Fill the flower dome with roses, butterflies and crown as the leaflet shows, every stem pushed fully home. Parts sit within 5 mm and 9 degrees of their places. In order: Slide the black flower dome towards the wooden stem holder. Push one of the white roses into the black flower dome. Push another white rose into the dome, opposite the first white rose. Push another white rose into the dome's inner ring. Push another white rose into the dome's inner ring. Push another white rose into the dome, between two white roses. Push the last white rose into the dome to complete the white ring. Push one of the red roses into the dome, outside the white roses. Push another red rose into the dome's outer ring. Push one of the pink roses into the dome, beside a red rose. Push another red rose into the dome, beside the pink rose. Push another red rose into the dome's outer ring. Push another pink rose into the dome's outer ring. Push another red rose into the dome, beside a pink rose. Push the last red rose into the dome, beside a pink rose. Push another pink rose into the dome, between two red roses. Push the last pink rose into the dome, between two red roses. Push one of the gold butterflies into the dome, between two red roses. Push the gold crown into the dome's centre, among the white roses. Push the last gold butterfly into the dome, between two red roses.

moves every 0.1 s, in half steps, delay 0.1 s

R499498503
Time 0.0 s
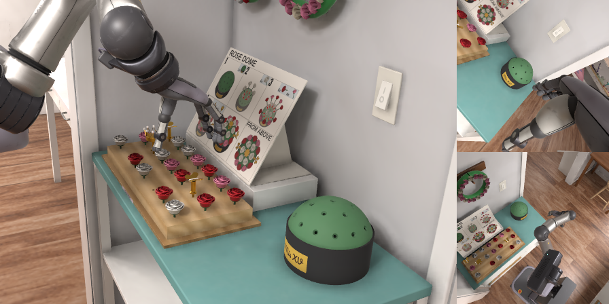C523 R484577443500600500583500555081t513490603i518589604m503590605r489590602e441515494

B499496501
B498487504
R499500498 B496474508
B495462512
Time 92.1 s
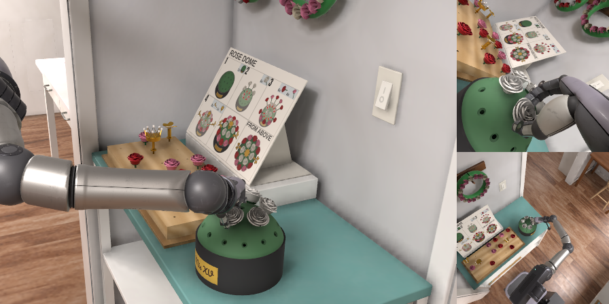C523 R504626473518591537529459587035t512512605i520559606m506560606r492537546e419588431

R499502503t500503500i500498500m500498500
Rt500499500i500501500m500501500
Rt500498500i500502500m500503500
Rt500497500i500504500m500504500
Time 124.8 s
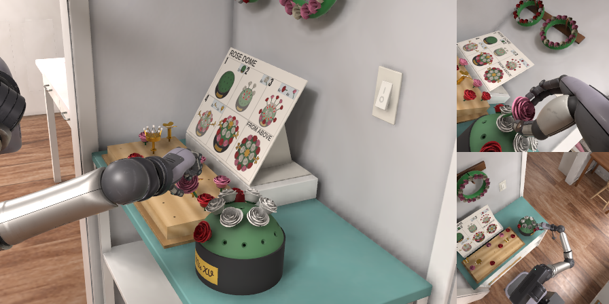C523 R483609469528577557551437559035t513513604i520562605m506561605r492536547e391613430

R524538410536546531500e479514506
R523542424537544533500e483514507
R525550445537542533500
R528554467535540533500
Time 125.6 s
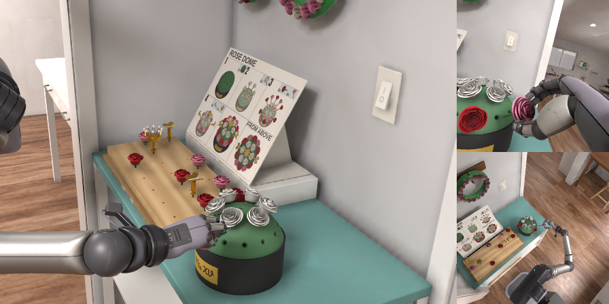C523 R492624449534561571587450501035t513513604i520562605m506561605r492536547e386616432

hold
hold
hold
hold
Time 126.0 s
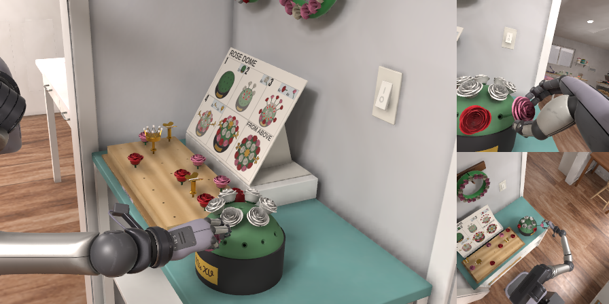C523 R494627452535560572588452498035t513513604i520562605m506561605r492536547e386616432

R502500504
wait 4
R500500506
R502504510502500499500
R503506514
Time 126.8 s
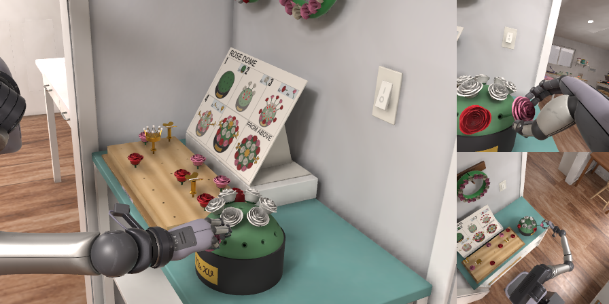C523 R494627453535560572588452498035t513513604i520562605m506561605r492536547e386616432

R503506514503500501500
R505506513
R505506513
R505506513
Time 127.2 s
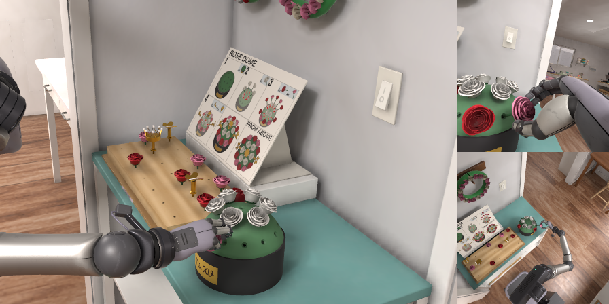C523 R495629455535559573588452497035t513513604i520562605m506561605r492536547e387617433

R505506513
R505506513
R505508511
R503508512
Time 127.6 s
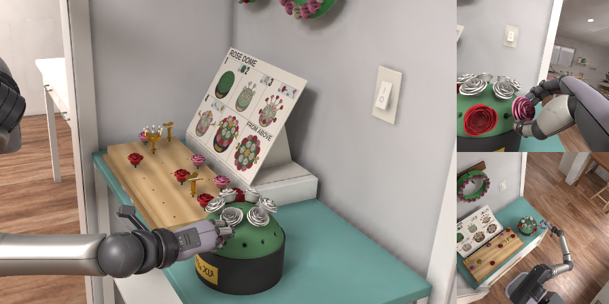C523 R496630456535559573588452497035t513513604i520562605m506561605r492536547e387617433

R503508512
R503506514
R505506513
R505506513
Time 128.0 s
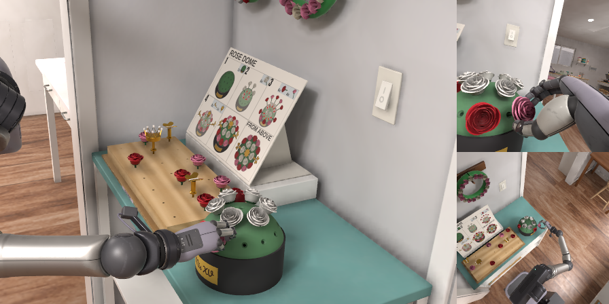C523 R496632458535559573588452497035t513513604i520562605m506561605r492536547e388618433

R505508511
R505506511
R505506511
R505506513
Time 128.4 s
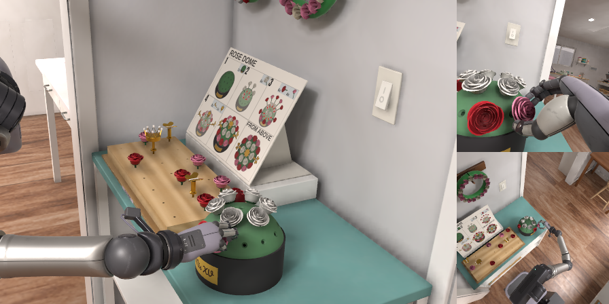C523 R497633460535559573588452497035t513513604i520562605m506561605r492536547e389619433

R505508513
R505508513
R503508512
R503506512t499512498i500495499m499494498
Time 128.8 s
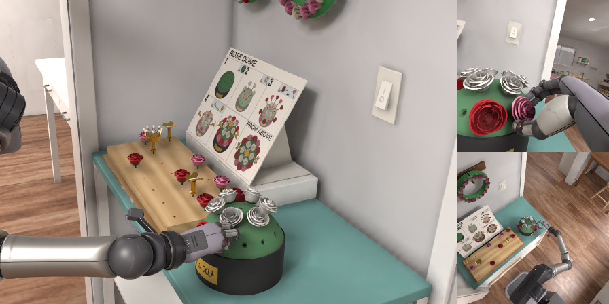C523 R499635462535559573588452497035t513513604i520562605m506561605r492536547e390619434

R503506512
R505504511
R503504507
R501500502
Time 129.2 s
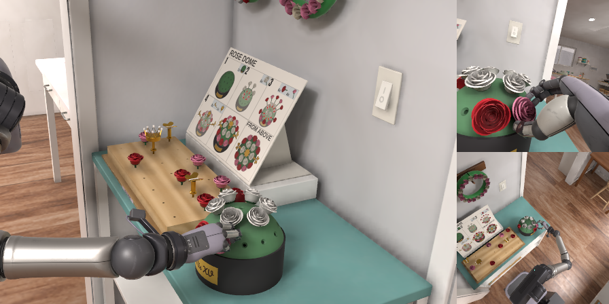C523 R499635463535559573588452497035t512513604i520561605m505561605r492536547e390619434

hold
Rt501513498m500495499
hold
hold
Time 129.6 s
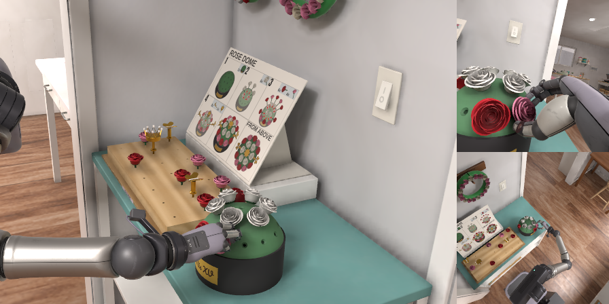C523 R499635463535559573588452497035t512513604i520561605m505561605r492536547e390619434

hold
Rt501511499i499496500
R500502506t501504500i500498500m500498500
Rt500499500i500501500m500501500
Rt500498500i500502500m500502500
Rt500497500i500503500m500503500
